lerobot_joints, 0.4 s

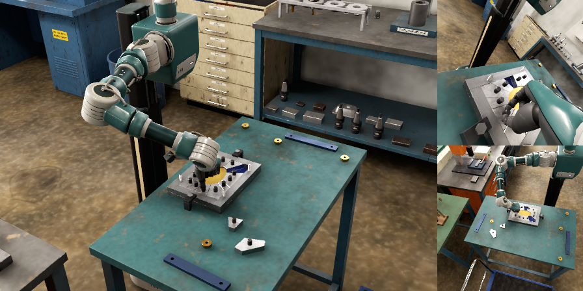R joints 95 78 -116 94 -52 81 68, 381 -347 46, -1 2 -100, -46 89 3, 2, tips 15 34 125, 16 57 126, 7 45 63, -10 43 56, -22 42 51. Torso joints 694. Base. Camera 1051 -1426 993, -42 74 -53, 88 48 -3
{"j1.pos": 95.3, "j2.pos": 77.8, "j3.pos": -115.9, "j4.pos": 93.5, "j5.pos": -52.4, "j6.pos": 80.9, "j7.pos": 68.1, "grip.pos": 2, "thumb_x.pos": 15.4, "thumb_y.pos": 34.3, "thumb_z.pos": 124.7, "index_x.pos": 16.2, "index_y.pos": 56.9, "index_z.pos": 126.4, "middle_x.pos": 6.7, "middle_y.pos": 44.9, "middle_z.pos": 62.6, "ring_x.pos": -10.5, "ring_y.pos": 43.2, "ring_z.pos": 55.8, "little_x.pos": -22.0, "little_y.pos": 42.0, "little_z.pos": 50.6, "t1.pos": 694.0, "forward.pos": 0.0, "left.pos": 0.0, "turn_left.pos": 0.0}

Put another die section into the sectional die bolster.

{"j1.pos": 96.8, "j2.pos": 78.3, "j3.pos": -114.6, "j4.pos": 93.9, "j5.pos": -52.3, "j6.pos": 83.4, "j7.pos": 69.1, "grip.pos": 5, "thumb_x.pos": 14.9, "thumb_y.pos": 31.5, "thumb_z.pos": 125.1, "index_x.pos": 16.1, "index_y.pos": 59.4, "index_z.pos": 126.7, "middle_x.pos": 6.7, "middle_y.pos": 44.9, "middle_z.pos": 62.4, "ring_x.pos": -9.4, "ring_y.pos": 43.2, "ring_z.pos": 55.8, "little_x.pos": -21.6, "little_y.pos": 42.0, "little_z.pos": 50.5, "t1.pos": 694.0, "forward.pos": -0.1, "left.pos": -0.1, "turn_left.pos": 0.0}
